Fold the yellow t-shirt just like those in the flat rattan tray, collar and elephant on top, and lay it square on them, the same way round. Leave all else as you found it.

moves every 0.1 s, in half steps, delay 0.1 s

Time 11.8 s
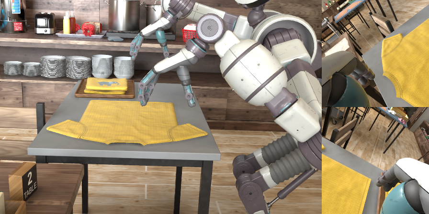C517 R493571665500600500400500509119t521486652i530630654m506630655e523522779 L508584544500600500600500491119t521514652i530370654m506370654e616599505

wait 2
R500502500 L500502500
Re500496500 Le505496503
Re502492499 Le508494504
R500500500e503488501 Le510490505
Re503490501 Le511492507
Re503486501 Le513488508
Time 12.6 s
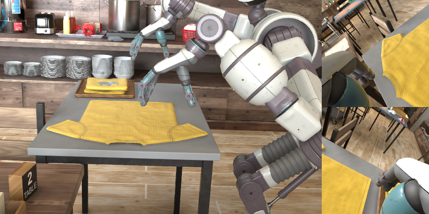C517 R493571665500600500400500509119t521486652i530630654m506630655e523520779 L508584544500600500600500491119t521514652i530370654m506370654e617597506

Re503486501 Le515488508
R500502500e503484501 Le516486510
Re503482501 L500502500e516486512
Re504478501 Le519484513
Re504478501 Le519482513
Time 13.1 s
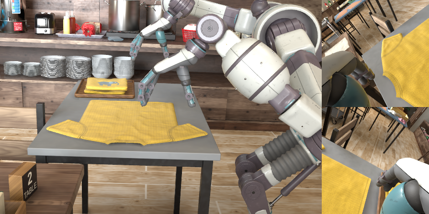C517 R493571665500600500400500509119t521486652i530630654m506630655e524516779 L508584544500600500600500491119t521514652i530370654m506370654e621593508

Re504480499 Le519482513
R500502500e504480499 Le519482513
Re504480499 Le519482513
Re504478499 Le517482513
Re504480499 Le517482513
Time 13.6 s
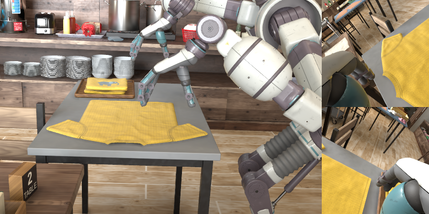C517 R493571665500600500400500509119t521486652i530630654m506630655e524510779 L508584544501600500600500491119t521514652i530370654m506370654e625589511

Re504478499 Le518480515
Re504476499 Le519478515
Re504476499 Le518478515
R501502502e504476499 Le518478515
Re506474498 L500500500e518478515
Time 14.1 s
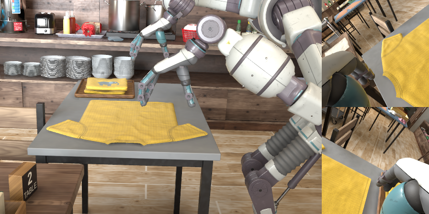C517 R493571665500600500400500509119t521486652i530630654m506630655e525504778 L508585544501600500600499491119t521514652i530370654m506370654e630583515

Re505474496 Le516478516
Re505474496 Le516478518
R500500500e507470496 Le516476518
Re507470496 L499498498e516476516
Re507476496 Le513482513
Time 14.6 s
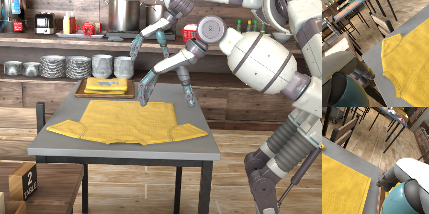C517 R493571665500600500400500509119t521486652i530630654m506630655e527497777 L508584544501600500600499491119t521514652i530370654m506370654e634577519

R500500500e505484496 Le509488510
Re504488499 L500498500e506490506
L500496500e504492505
R501496502 Le503494503
hold
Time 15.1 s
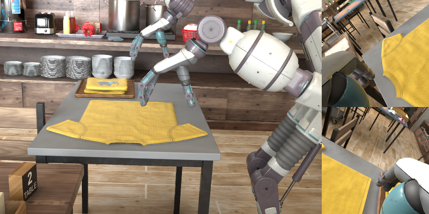C517 R493571665500600500400500509119t521486652i530630654m506630655e528494777 L508584544501600500600499491119t521514652i530370654m506370654e635575520

hold
hold
R500500500 L498500501
R500502500e501496497 Le503496503
Re503490495 L500502500e507492508
